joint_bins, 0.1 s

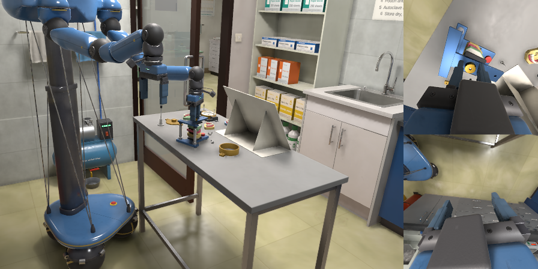R joints 20 75 37 0 -112 -90, 707 -447 343, 0 0 -100, 94 -35 0, 94. L joints -17 55 42 0 -96 -168, 689 31 135, 0 0 -100, 9 100 0, 34. Torso joints 736. Base. Camera 1282 -1527 648, -31 89 -34, 94 35 4

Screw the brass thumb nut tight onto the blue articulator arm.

128 128 128 128 128 128 255 128 129 126 128 129 158 92 128 128 128 128
